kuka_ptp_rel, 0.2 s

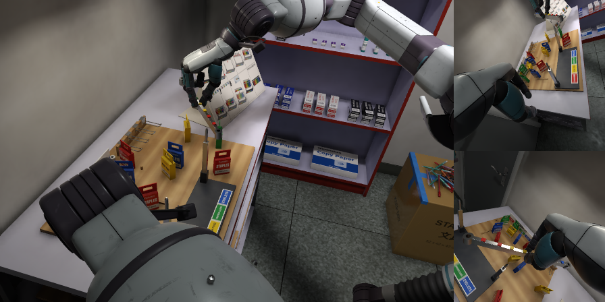R joints 135 54 -98 114 76 -57 42, 737 -137 286, 5 5 -100, 90 42 7, 0, tips 20 45 152, 25 66 155, 9 55 79. L joints 134 69 -100 103 111 -59 -26, 710 332 252, 0 0 -100, -57 82 0, 11, tips 21 -36 153, 23 -81 155, 9 -54 93. Torso joints 419. Base. Camera 482 660 756, 16 -78 -60, -96 -26 8

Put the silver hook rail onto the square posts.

R: PTP_REL {A1 0.38, A2 -6.50, A3 0.12, A4 2.69, A5 -8.13, A6 -9.13, A7 20.57}
L: PTP_REL {A1 -0.15, A2 0.02, A3 -0.09, A4 0.10, A5 -0.08, A6 0.15, A7 0.03}
L: GRIP(11.6)
SET_torso({t1 1.6})
